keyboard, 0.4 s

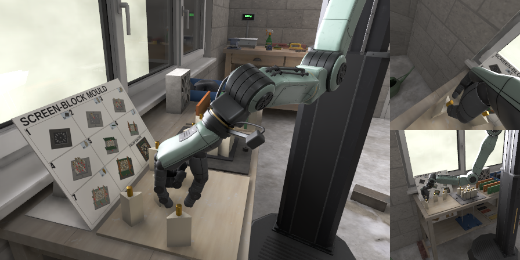R -25 341 433, -3 100 0, -100 -3 -9, 9, tips 20 36 148, 21 76 150, 8 52 89, -13 48 79. Base. Camera 466, 1 40 92, 100 -2 0

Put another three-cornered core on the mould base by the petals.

> d1 f11 x9 thumb 0 6 0 index 1 -7 0
